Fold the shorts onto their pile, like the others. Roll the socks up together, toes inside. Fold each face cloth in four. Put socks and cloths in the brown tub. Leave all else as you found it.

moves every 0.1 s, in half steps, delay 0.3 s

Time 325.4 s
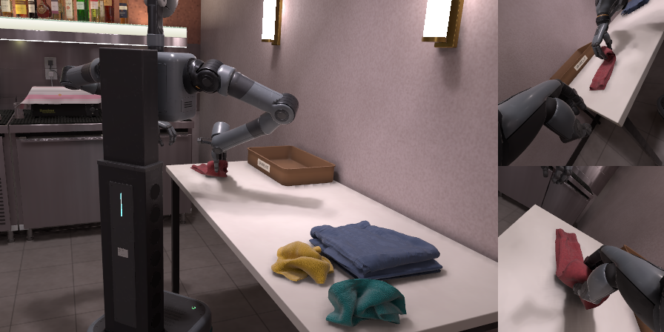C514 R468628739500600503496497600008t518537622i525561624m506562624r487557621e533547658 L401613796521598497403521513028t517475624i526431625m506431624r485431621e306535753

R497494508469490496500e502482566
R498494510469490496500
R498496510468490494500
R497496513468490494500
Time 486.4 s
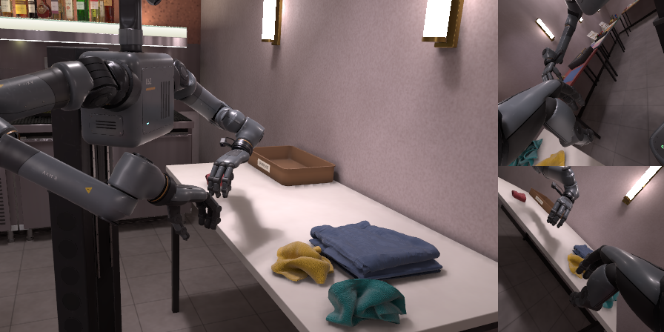C514 R471594480522595521569470566038t517520624i526574625m506574625r485574621e363531460 L482597556486595473544531585050t517487624i527420624m506420624r484420621e478558673

R495496507 L493496508
hold
hold
hold
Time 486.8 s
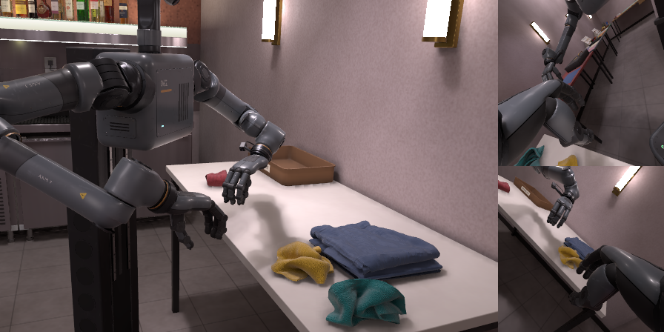C514 R475594471523595520574469560038t517520624i526574625m506574625r485574621e365531461 L491598546484595474550530581050t517487624i527420624m506420624r484420621e496558664

hold
hold
hold
R530506516498498501500t500502500i500499500m500499500r500499500 L521502512502488499500t500499500r500501500
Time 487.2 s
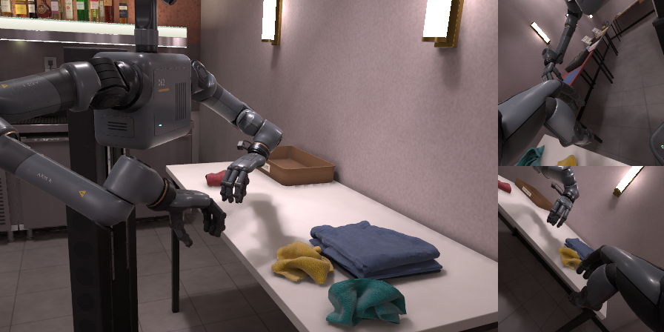C514 R474594472524595519574469560038t517520624i526574625m506574625r485574621e365531461 L490597547484595474550530581050t517487624i527420624m506420624r484420621e495558665

R565514528499494503500i500498500m500498500r500498500 L547506519504474498500t500495500i500502500m500501500r500503500
R581518531497494504500t500505499m500498499 L559512520504468500500t500497500m500502500
R579520532496494502500t500502500i500498500m500498500r500498500 L556514519506468499500t500497500m500501500r500503500
R570520532496494502500t500503500 L552514519505470497500t500494499i500504500m500502500
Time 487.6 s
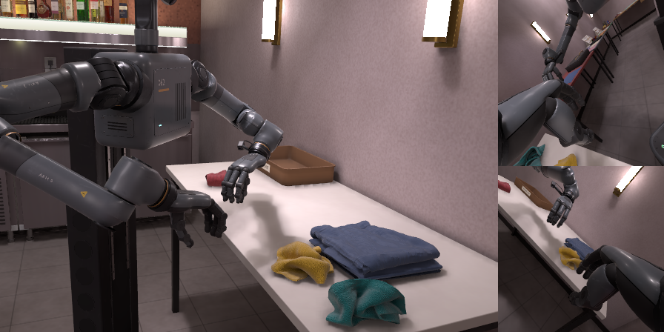C514 R476594474523595519574470560038t517520624i526574625m506574625r485574621e367531459 L492597548485595474547530583050t517487624i527420624m506420624r484420621e494557666

R564520533496494502500t501506499i500496499m500498499r500498500 L549514518505470497500t500497500m500504500r500503500
R562522534498494501500t500501500i500499500m500499500 L547516514504468498500i500501500m500501500
R561524532498494501500t500505499i500496499m500498499r500498500 L547518512504468498500i500501500m500501500r500503500
R558524531496494502500t500498500i500501500m500501500 L544520512505470497500
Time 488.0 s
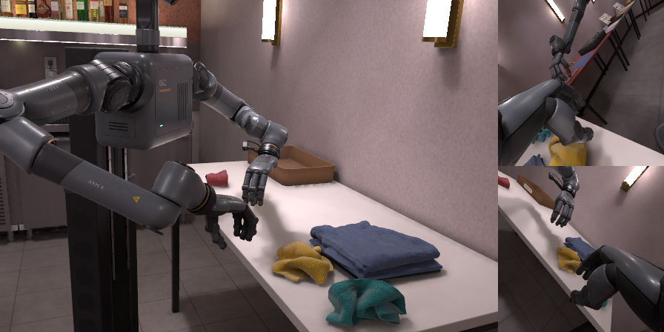C514 R491598480520596519571472564032t517523623i526572625m506572625r485572621e385532449 L503600552491596475529526592045t517483624i526422624m506421624r485423621e491555671

R556524530496494502500t500503500i500498500m500499500r500498500 L543522510505470497500t500496500i500502500m500502500r500502500
R552526532496494502500t500498501i500500501m500499501 L541524506506474499500t500499500
R547528532496494504500t500501500m500500501r500498500e561540505 L540524504506478499500t500498500i500503500m500505500r500502500
R544530534496494504500t500506499i500497500m500498500r500499500 L540528500504478500500t500498500i500501500m500501500
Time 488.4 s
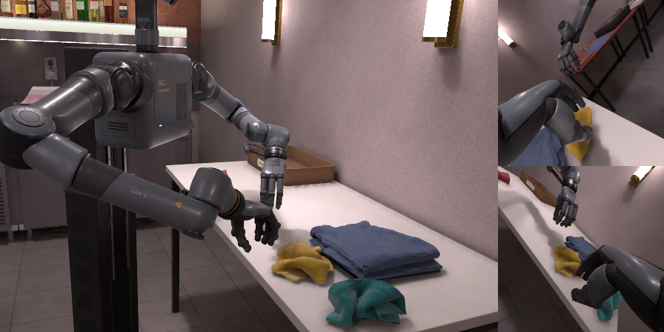C514 R506604487518597517568475569026t517527623i526569624m506570624r485570621e401540445 L515604555499597478504522597040t517481624i526425624m506423624r485426621e487556672

R542532535496494504500t500499500i500499500m500499500r500499500 L541532497504478500500t500493499i500503500m500501500
R539534537495494503500t500503499i500497499m500498499r500499500 L539534494507478501500t500501500i500499500
R534536537495494503500t500498501i500499500m500498500 L538534490507480501500t500498500i500502500m500502500r500501500
R531538536496494504500t500501500i500498500m500499500r500499500 L537536488504480500500t500502500
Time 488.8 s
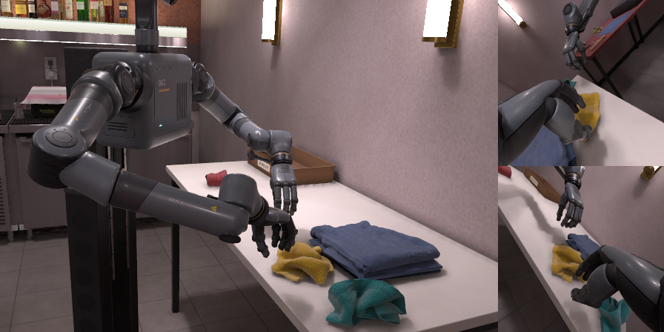C514 R516610494514598515566479572025t517528623i525568625m506570625r486568621e414548446 L524610556502598482486518597035t517478624i526427624m506427624r485428621e485561670

R528536533496494504500t500505499i500496499m500498499 L534536487504480500500t500499500i500501500m500500501
R517522521496498502500t500499500i500500501m500498500 L519524493t500494499i500502500m500501500
Rt500498501i500501500 L505506497502496499500t500500501i500499500
Lt500497499i500502500m500502499
